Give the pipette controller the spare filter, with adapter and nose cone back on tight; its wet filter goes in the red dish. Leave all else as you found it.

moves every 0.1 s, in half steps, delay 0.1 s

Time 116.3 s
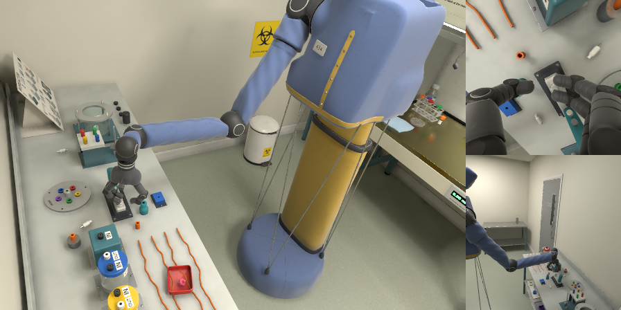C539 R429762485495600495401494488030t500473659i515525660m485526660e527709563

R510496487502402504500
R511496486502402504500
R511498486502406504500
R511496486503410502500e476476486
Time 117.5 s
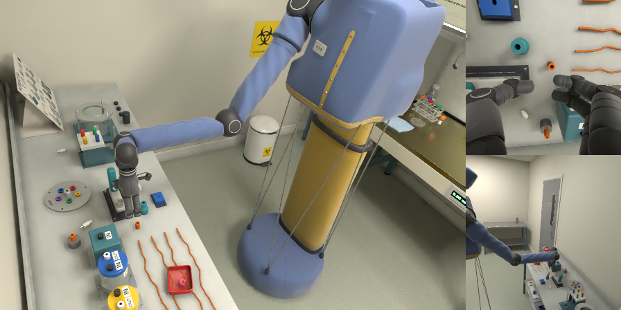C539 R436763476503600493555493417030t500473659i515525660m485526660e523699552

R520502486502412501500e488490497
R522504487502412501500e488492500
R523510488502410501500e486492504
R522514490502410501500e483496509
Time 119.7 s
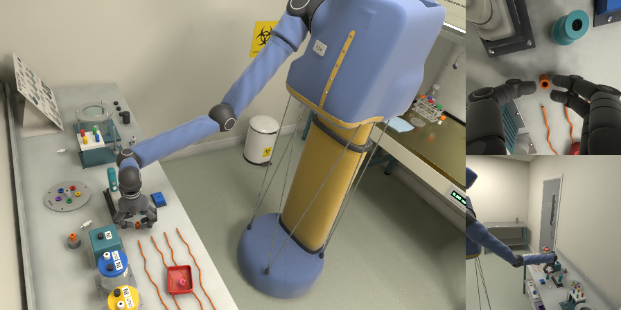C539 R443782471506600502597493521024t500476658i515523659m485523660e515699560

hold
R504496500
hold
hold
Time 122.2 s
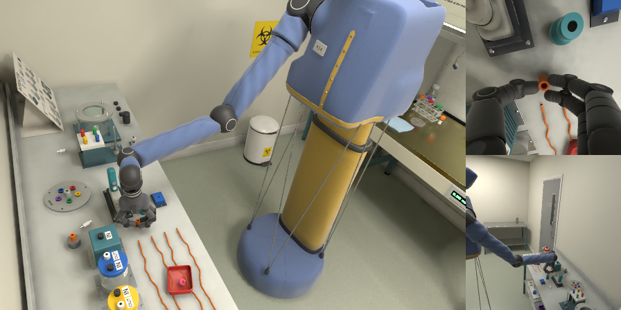C539 R443779472506600502597493521009t500482659i515515660m485512659e517699558

R503480499500502500500
R503464499499510502500
R502454501499538502500t500501499
R498454503502570501500i500497498
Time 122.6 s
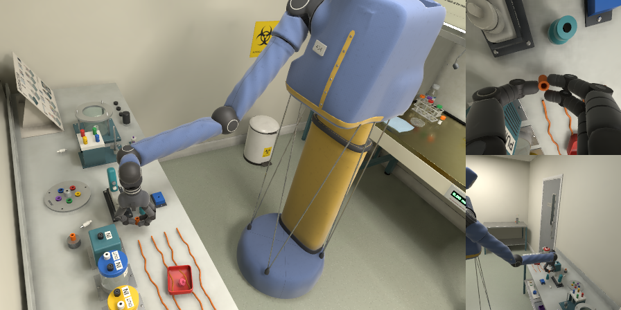C539 R442773472506600500599494509009t500482659i515515660m485512659e522701556

R495458504502592501500
R492466505502600501500
R490472508501604503500t500502499
R489476510501604503500t500503499
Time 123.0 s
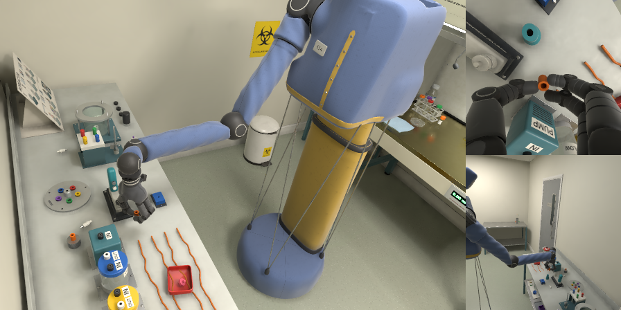C539 R440766473505600497581494441009t500482659i515515660m485512659e530706556

R490478513501604503500i500497499
R492480514499602502500i500496499m500499500
R492480514498602503500
R492484514500604504500i500496498
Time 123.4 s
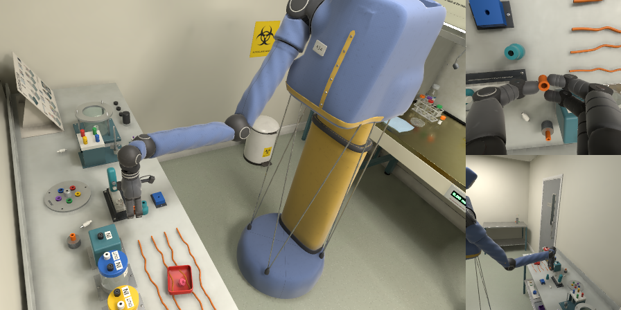C539 R438762476501600495517495402008t500482659i515515661m485512659e534711561

R492484514501604503500
R493488517499602502500t500501499m500501500
R494488515498602503500t500501500
R494490515498604503500i500497499
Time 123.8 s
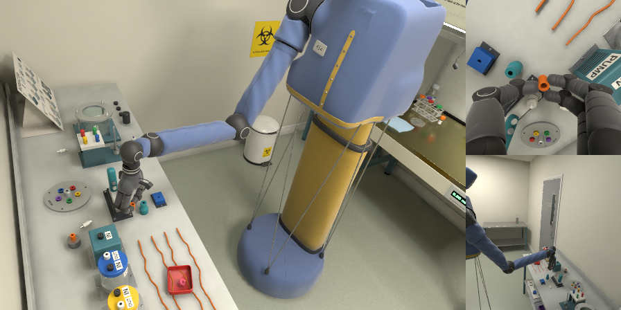C539 R435760479495600496443494418009t500482659i515515660m485512659e533714568

R494490515498604503500
R495492513498602503500
R493494512498602503500
R493496512499604502500
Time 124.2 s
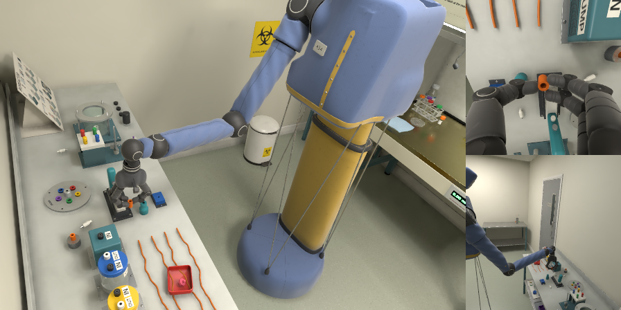C539 R433759482492600500402492481009t500482659i515515661m485513659e529714574

R493496512499604502500
R492494509498602503500
R492496509498602503500
R491496511498604503500
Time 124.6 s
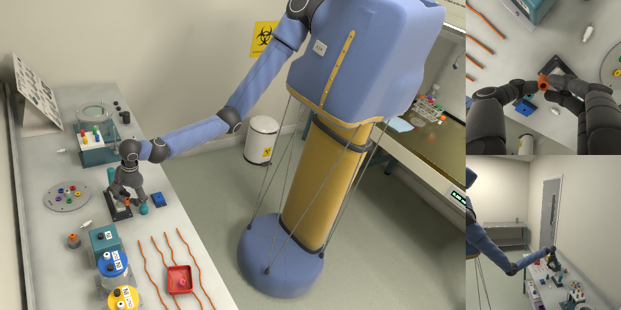C539 R431759485492600505417491555009t500482659i515515661m485513659e522711575

R490496508498604503500
R488498509498602503500
R482498510496598502500
R481500512496594502500
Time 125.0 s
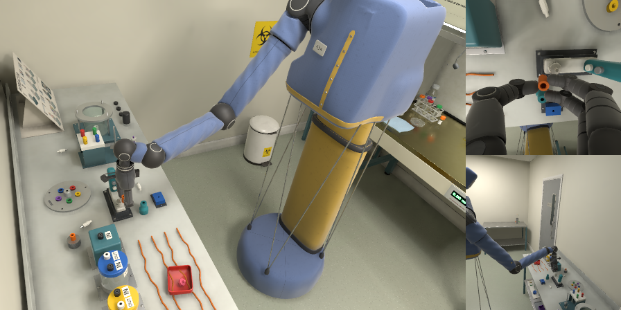C539 R428759487495600508478491597009t500482659i515515661m485513659e515705572

R481500512498582503500
R483502513499564502500
R486506512499540502500
R492512509500522500500
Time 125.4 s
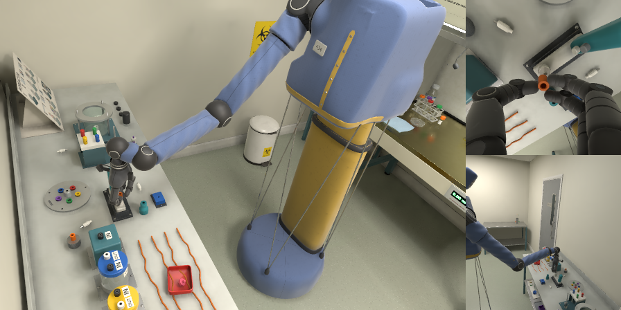C539 R423761490498600508526493596009t500482659i515515661m485513659e511701569

R498512503502510501500
R500512500
R503512499
R503510499
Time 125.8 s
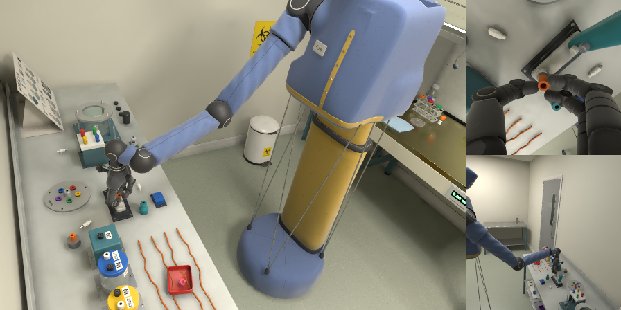C539 R423764490498600509531492595009t500482659i515515661m485513659e512701567

R503504499
hold
hold
R503496499t500501499i500499499
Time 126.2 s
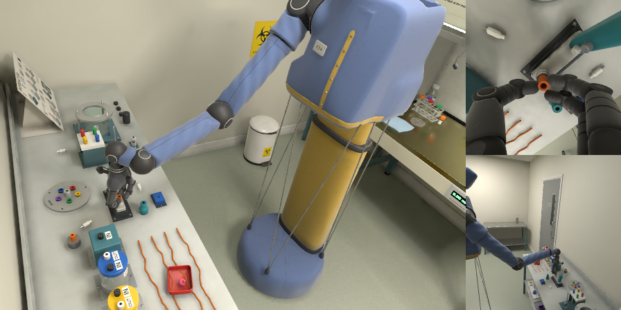C539 R423765490498600509530492595009t500482659i515515661m485513659e513701566

Rt500500501i500499500
R503494499t500498500i500502500m500502500
Rt500497500i500503500m500503500
R502494501t500496500i500504500m500505500
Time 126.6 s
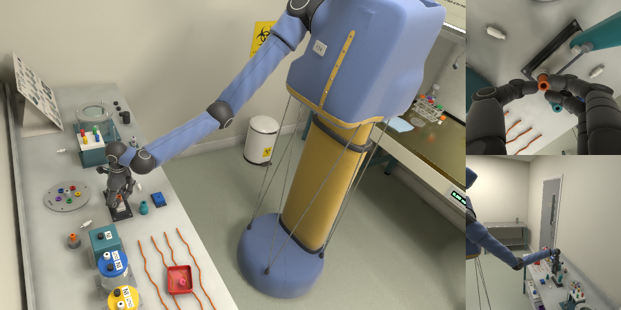C539 R423765490498600509530492595012t500480659i515517661m485514659e513701567

R502492501t500494500i500506500m500508501
R502482501t500497500
R503474499
R503468499i500501499m500502500
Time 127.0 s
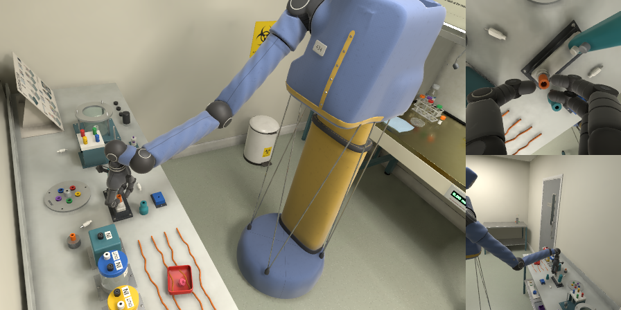C539 R423762490498600509530492595023t500476659i515522661m485521660e511700568

R503470502
R503480502m500501500
hold
hold
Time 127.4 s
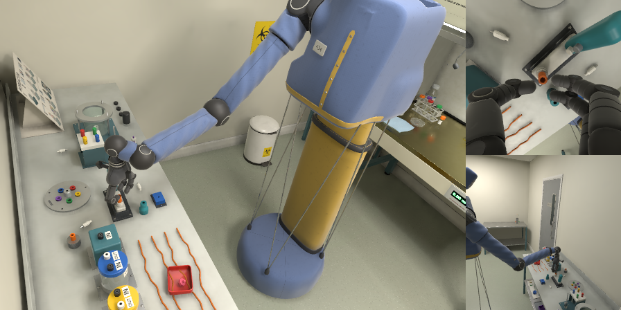C539 R423759490498600509530492595024t500476659i515522660m485522660e509700570

R503496499
Ri500501501
Rt500492507i500508507m500508507
Rt500474517i500529518m500529518
Rt500448519i500546519m500546519
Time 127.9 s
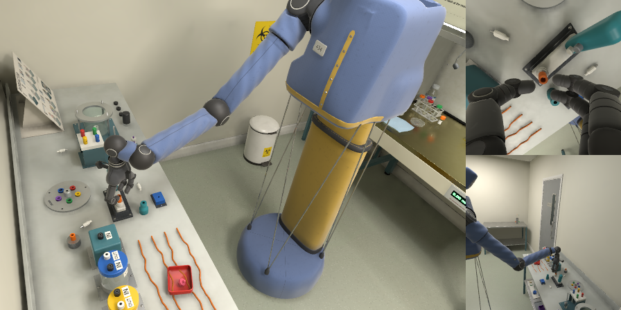C539 R423759490498600509530492595042t500467667i515532669m485532669e509700570

Rt500443510i500553511m500553511
hold
Rt500479496
Rt500493498i500511498m500511498
